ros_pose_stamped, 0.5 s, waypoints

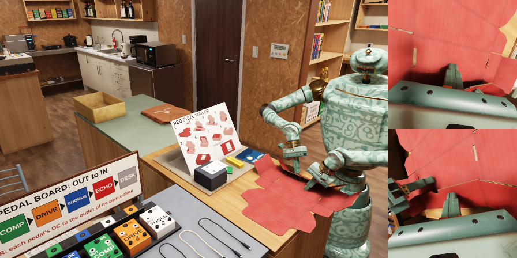R 470 -60 40, 28 48 -83, 9 -88 -47, 0. L 521 31 16, 27 -41 -87, 10 -89 44, 0. Base. Camera 1557 582 814, -53 -74 -42, -81 58 -2
right_pose: {position: {x: 0.4702, y: -0.0604, z: 0.0397}, orientation: {x: -0.957, y: -0.010, z: -0.151, w: 0.248}}
right_gripper: {position: 0.0000}
left_pose: {position: {x: 0.5205, y: 0.0314, z: 0.0164}, orientation: {x: 0.965, y: 0.077, z: 0.120, w: 0.220}}
left_gripper: {position: 0.0000}
base: {forward: 0.0000, left: 0.0000, turn_left: 0.000}

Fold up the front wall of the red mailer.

right_pose: {position: {x: 0.4728, y: -0.0604, z: 0.0314}, orientation: {x: -0.958, y: -0.008, z: -0.147, w: 0.244}}
right_gripper: {position: 0.0004}
left_pose: {position: {x: 0.5178, y: 0.0317, z: 0.0071}, orientation: {x: 0.969, y: 0.077, z: 0.111, w: 0.209}}
base: {forward: 0.0000, left: 0.0003, turn_left: 0.000}
